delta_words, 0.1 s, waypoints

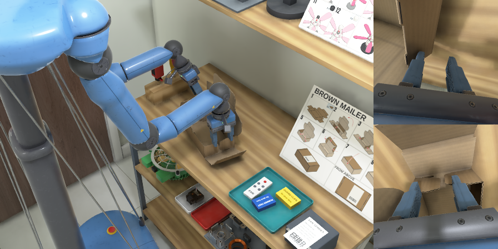R 76 1210 1304, 5 100 2, -92 5 -39, 55. L -9 1185 1567, 41 91 -9, -39 26 88, 40. Base. Camera 1282, -3 65 76, 100 5 0

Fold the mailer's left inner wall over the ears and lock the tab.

R left 3 down 10 near 2 tipleft 1 open 1 L right 12 down 2 near 27 tipaway 0 open 1 B500500500
